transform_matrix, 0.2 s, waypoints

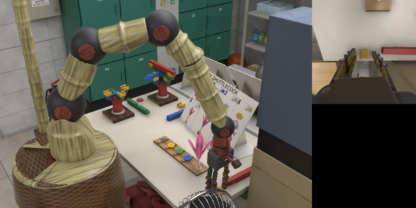R 507 -235 33, -1 0 -100, 99 16 -1, 56. Base. Camera -177 -1082 983, 40 79 -47, 88 -47 -3
matrix: -0.160 0.987 -0.007 0.507 0.987 0.160 0.005 -0.235 0.006 -0.006 -1.000 0.033; gripper: 0.056
base: 0.000 0.000 0.000

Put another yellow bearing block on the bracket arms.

matrix: -0.159 0.987 -0.003 0.507 0.987 0.159 0.003 -0.235 0.003 -0.003 -1.000 0.028; gripper: 0.042
